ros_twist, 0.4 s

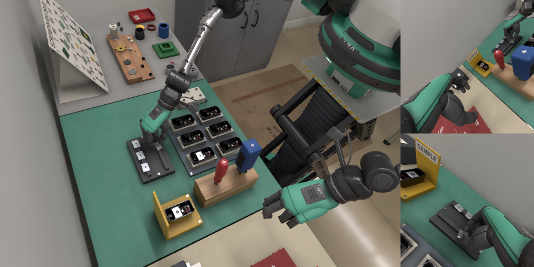R 599 -140 830, -3 15 -99, 98 19 0, 4, tips 15 33 125, 16 60 126, 7 44 74, -10 40 66, -21 39 59. L 439 247 998, -1 -3 -100, -97 26 0, 54, tips 15 -12 124, 23 -81 125, 6 -81 126, -10 -40 66, -21 -40 59. Base. Camera 775 337 1584, -35 -49 -80, -89 45 11

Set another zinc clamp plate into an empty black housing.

right_twist: {linear: {x: -0.001, y: 0.000, z: -0.005}, angular: {x: 0.00, y: 0.00, z: 0.00}}
right_gripper: {position: 0.004}
right_thumb: {thumb_x: 0.000, thumb_y: 0.000, thumb_z: 0.000}
right_index: {index_x: 0.000, index_y: 0.000, index_z: 0.000}
right_middle: {middle_x: 0.000, middle_y: 0.000, middle_z: 0.000}
right_ring: {ring_x: 0.000, ring_y: 0.000, ring_z: 0.000}
right_little: {little_x: 0.000, little_y: 0.000, little_z: 0.000}
left_twist: {linear: {x: 0.000, y: 0.000, z: 0.000}, angular: {x: 0.00, y: 0.00, z: 0.00}}
left_gripper: {position: 0.054}
left_thumb: {thumb_x: 0.000, thumb_y: 0.000, thumb_z: 0.000}
left_index: {index_x: 0.000, index_y: 0.000, index_z: 0.000}
left_middle: {middle_x: 0.000, middle_y: 0.000, middle_z: 0.000}
left_ring: {ring_x: 0.000, ring_y: 0.000, ring_z: 0.000}
left_little: {little_x: 0.000, little_y: 0.000, little_z: 0.000}
cmd_vel: {linear: {x: 0.000, y: 0.000}, angular: {z: 0.000}}
